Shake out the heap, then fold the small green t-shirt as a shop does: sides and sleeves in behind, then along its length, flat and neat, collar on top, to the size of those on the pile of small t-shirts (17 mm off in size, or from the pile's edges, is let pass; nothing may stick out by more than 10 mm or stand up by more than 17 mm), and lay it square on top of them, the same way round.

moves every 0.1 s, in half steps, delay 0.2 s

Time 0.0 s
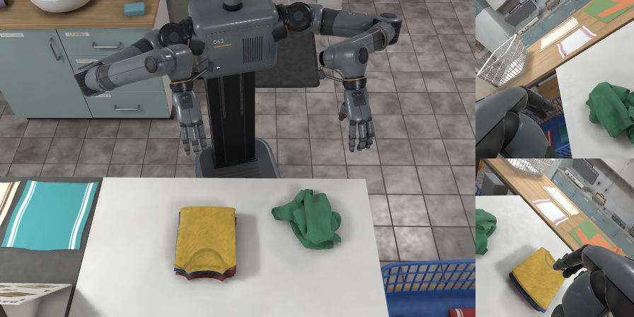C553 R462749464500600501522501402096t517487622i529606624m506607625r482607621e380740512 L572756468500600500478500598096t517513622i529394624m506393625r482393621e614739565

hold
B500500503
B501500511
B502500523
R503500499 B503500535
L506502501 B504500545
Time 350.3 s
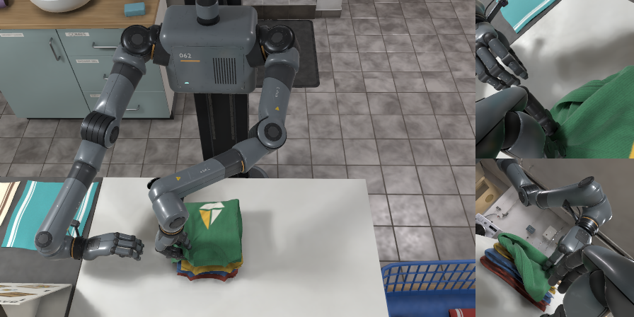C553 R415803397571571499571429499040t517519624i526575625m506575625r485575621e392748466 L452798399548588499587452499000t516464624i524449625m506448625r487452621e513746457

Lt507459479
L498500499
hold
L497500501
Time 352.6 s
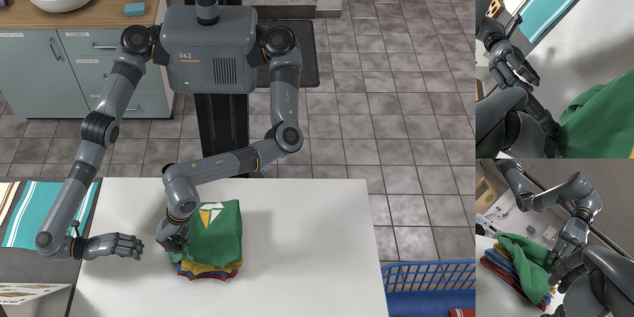C553 R415803397571571499571429499040t517519624i526575625m506575625r485575621e392748466 L451792400534593486594466505000t516463624i524449625m506448626r487452621e526753459

L515478515482500520500
L517478516482500520500
L518480517482500520500
L518482517482500520500
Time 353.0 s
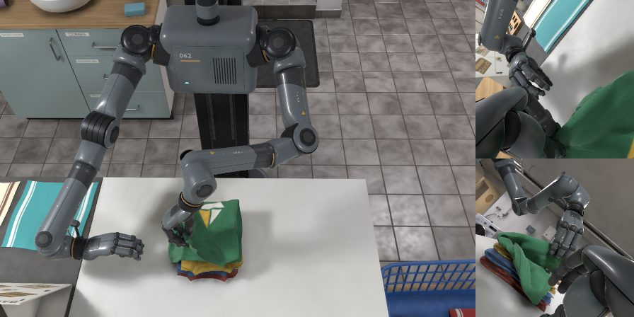C553 R415803397571571499571429499040t517519624i526575625m506575625r485575621e392748466 L454786402519594473598482509000t516463624i524449625m506448626r487452621e538759464

L519484519482500520500
L520486518482500520500
L522488518483500518500
L521490520483500518500
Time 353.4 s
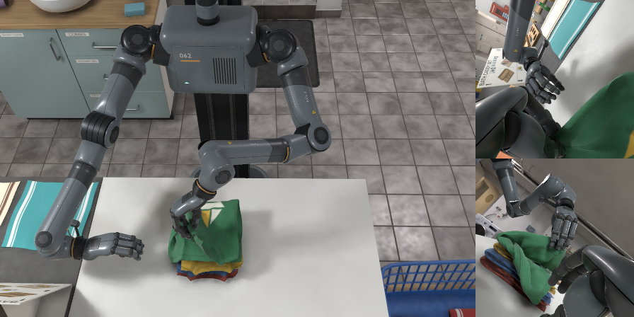C553 R415803397571571499571429499040t517519624i526575625m506575625r485575621e392748466 L457782405505591460599499510000t515463624i524449625m506448626r487452621e549765471

L521492520481502519500
L523494521481502519500
L523496521483500518500
L519498519486500518500
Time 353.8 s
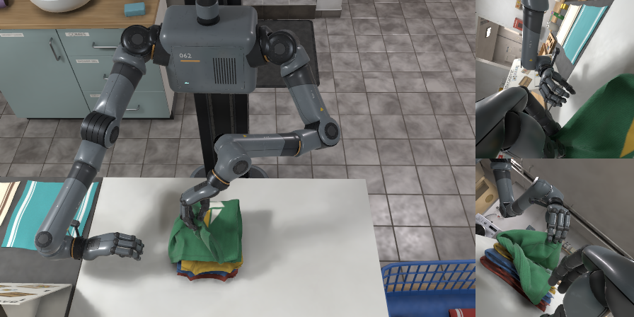C553 R415803397571571499571429499040t517519624i526575625m506575625r485575621e392748466 L462779409492585448598515509000t515463624i524449625m506448626r487452621e557771482

L517500516488500514500
L514502512489500512500
L510502510490500510500
L510502507492500507500
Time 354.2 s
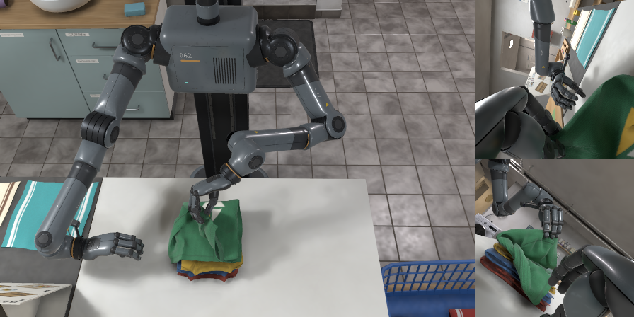C553 R415803397571571499571429499040t517519624i526575625m506575625r485575621e392748466 L466778413481577438596529506000t515463624i524449625m506448626r487452621e564776493

hold
L501502503
hold
hold
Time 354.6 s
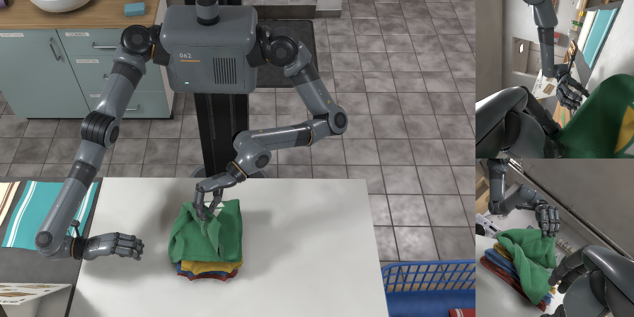C553 R415803397571571499571429499040t517519624i526575625m506575625r485575621e392748466 L468778414477572434594534505000t515463624i524449625m506448626r487452621e566778499

hold
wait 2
Rt501508500i501509500m500509500r499509500
Rt503515500i502516500m500515501r499516501
Ri502516500m500516502r499516500
